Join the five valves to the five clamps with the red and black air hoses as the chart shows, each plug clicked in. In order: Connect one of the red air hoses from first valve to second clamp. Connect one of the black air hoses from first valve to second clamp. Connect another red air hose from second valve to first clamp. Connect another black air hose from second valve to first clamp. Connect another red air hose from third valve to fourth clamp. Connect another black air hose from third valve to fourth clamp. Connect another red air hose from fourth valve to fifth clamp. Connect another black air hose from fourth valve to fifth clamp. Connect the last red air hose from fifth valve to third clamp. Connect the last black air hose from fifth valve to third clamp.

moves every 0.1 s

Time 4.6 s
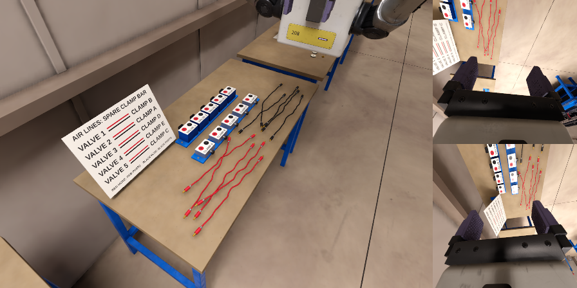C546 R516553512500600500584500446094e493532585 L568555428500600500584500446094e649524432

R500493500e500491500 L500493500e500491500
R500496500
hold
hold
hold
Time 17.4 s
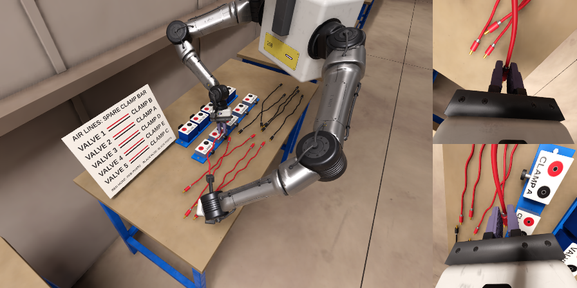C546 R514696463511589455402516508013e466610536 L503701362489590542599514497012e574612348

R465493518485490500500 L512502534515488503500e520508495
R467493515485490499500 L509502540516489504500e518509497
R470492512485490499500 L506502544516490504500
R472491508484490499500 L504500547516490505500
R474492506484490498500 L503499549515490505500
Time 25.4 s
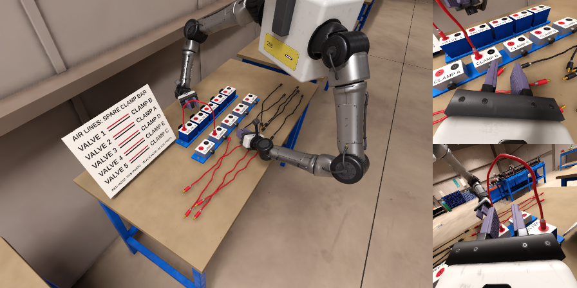C546 R483679491538478410411520458027e482623577 L540697464451522584586529542026e621658379

R546494502502502487500e511500518 L544493490490516504500
R551498496506502488500e509501514 L543494489490516504500e500471466
R554501490509501490500e508502510 L539495490490515504500e498473470
R554504486512500492500e507504506 L533496492490513504500
R554506485515498494500e505505503 L528498496491512504500
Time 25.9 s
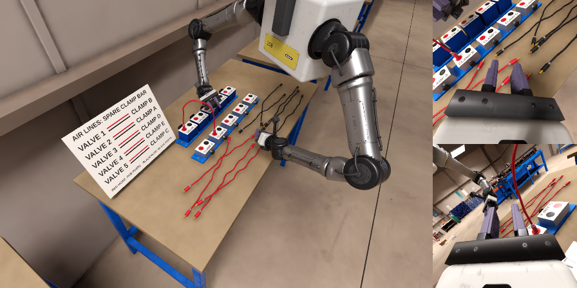C546 R511678487531485406416542465027e487624584 L561694459472536589590541512026e622643363

R554508486517496497500 L523500498492511504500
R554509489518494499500e508509503 L518501500493510504500
R552510492518492501500e509510502 L514502501493509504500
R550510497518491502500e508510501 L511504503494509504500
R547509500517490503500e505509498 L509505504494508504500
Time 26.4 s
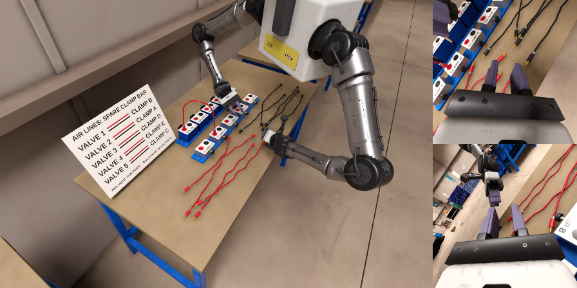C546 R539683483543515411420553471027e491629585 L570696460484546588587548491026e619639359

R546508505517489503500e503508496 L507505505494507504500
R545508508516488504500 L505506506493507505500
R544507512515488504500 L503507508493507505500
R543506516515488504500 L502507510493506504500
R542506520515488504500 L501508512492505504500
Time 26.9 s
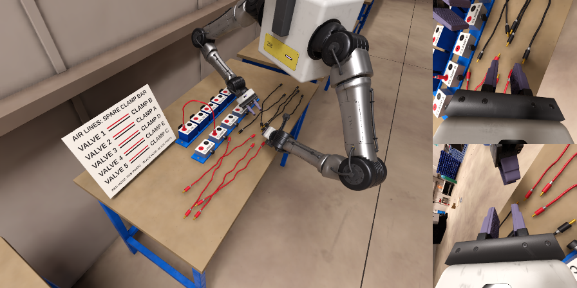C546 R563687489558542430423556470027e491633581 L572699464490556583581553474026e617643361

R542506523515488505500 L499510513490504504500
R543507527516489505500e509514495 L496511515488503504500
R543509531516491506500e519519501 L493511516487501504500
R544512534517493507500e526522506 L493510517486498503500
R544514534516496508500e535525510 L493508516485496502500
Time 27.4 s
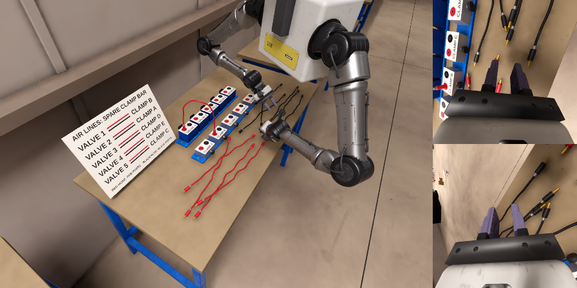C546 R585692505561565455421556474027e498641580 L569705472488572568577550461026e618653372

R543515534516500508500e545524517 L495505514484494501500
R542515534516502509500e551521520 L498502512485493500500
R542514535516505510500e553517520 L502500510486493499500
R541512534515507510500e553513519 L504499507486494498500
R540509535514508511500e553508519 L506498506487495498500
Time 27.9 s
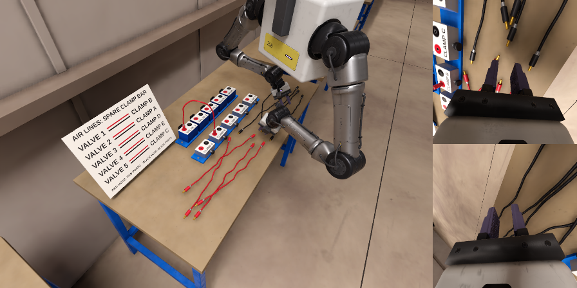C546 R608699523546585473411546495027e524651590 L569705477483588545583538458026e622662387

R539507537514509511500e552504518 L508497506487496498500
R538505538513510510500 L511497504487497498500
R537504539513510510500 L513497503487497498500
R537504542513510510500 L513498502486498498500
R537504543513509510500 L514500502486500497500
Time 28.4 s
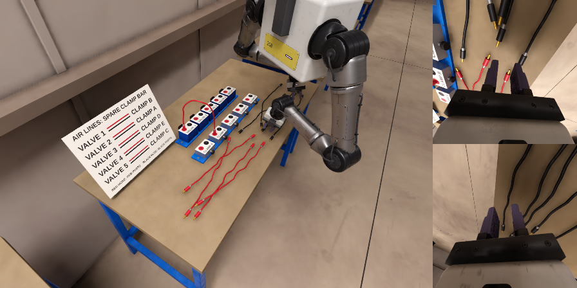C546 R628702544525596489406527520027e550651599 L575704479485597521586523455026e625667399

R534505543512509509500 L514503502486501496500e498507518
R532508543512509509500 L514505501486502496500e497506518
R527511540511508509500 L513508501486502496500e497505517
R521513534510508508500 L513510500487502496500e497505515
R513514525508507507500 L510510499490502496500
